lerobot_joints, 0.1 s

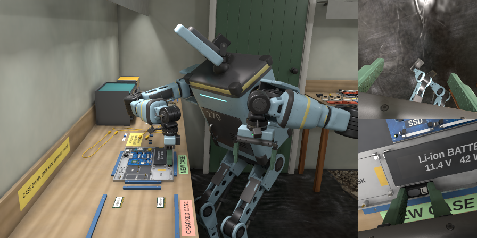R joints 105 19 -86 115 77 -95 130, 388 -26 25, 0 0 -100, -58 -82 0, 35. L joints 137 90 -92 135 -80 100 -106, 333 389 153, 0 0 -100, 47 -88 0, 110. Torso joints 364. Base. Camera 1128 1029 591, -57 -77 -28, -80 59 1
{"right_j1.pos": 105.1, "right_j2.pos": 19.4, "right_j3.pos": -86.0, "right_j4.pos": 115.5, "right_j5.pos": 76.7, "right_j6.pos": -95.0, "right_j7.pos": 130.2, "right_grip.pos": 32, "left_j1.pos": 136.9, "left_j2.pos": 89.7, "left_j3.pos": -92.5, "left_j4.pos": 134.7, "left_j5.pos": -80.0, "left_j6.pos": 100.1, "left_j7.pos": -106.1, "left_grip.pos": 100, "t1.pos": 363.6, "forward.pos": 0.0, "left.pos": 0.0, "turn_left.pos": 0.0}

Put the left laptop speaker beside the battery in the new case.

{"right_j1.pos": 105.0, "right_j2.pos": 19.4, "right_j3.pos": -86.0, "right_j4.pos": 115.4, "right_j5.pos": 76.6, "right_j6.pos": -95.0, "right_j7.pos": 130.2, "right_grip.pos": 46, "left_j1.pos": 136.8, "left_j2.pos": 89.7, "left_j3.pos": -92.5, "left_j4.pos": 134.7, "left_j5.pos": -80.0, "left_j6.pos": 100.1, "left_j7.pos": -106.1, "left_grip.pos": 100, "t1.pos": 363.5, "forward.pos": 0.0, "left.pos": 0.0, "turn_left.pos": 0.0}
